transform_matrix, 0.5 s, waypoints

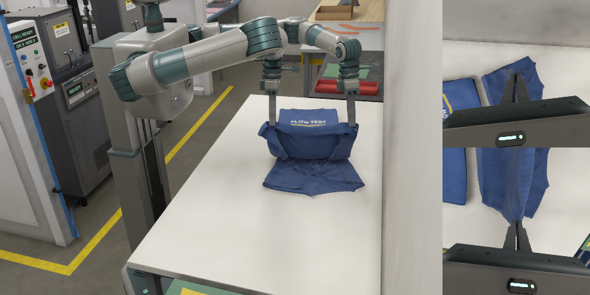R 449 76 1030, 2 -15 -99, 17 -97 15, 4. L 730 126 1028, 13 -13 -98, 16 -97 15, 6. Base. Camera 759 -1249 1687, -32 81 -49, 94 33 -7
right matrix: 0.986 0.166 0.021 0.449 0.167 -0.975 -0.149 0.076 -0.004 0.151 -0.989 1.030; gripper: 0.004
left matrix: 0.978 0.165 0.130 0.730 0.182 -0.974 -0.133 0.126 0.105 0.154 -0.982 1.028; gripper: 0.006
base: 0.000 0.000 0.000

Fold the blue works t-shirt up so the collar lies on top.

right matrix: 0.986 0.167 0.021 0.449 0.168 -0.974 -0.151 0.074 -0.004 0.153 -0.988 1.030; gripper: 0.000
left matrix: 0.978 0.165 0.130 0.730 0.182 -0.974 -0.134 0.124 0.105 0.155 -0.982 1.029; gripper: 0.007
base: -0.006 0.037 0.000
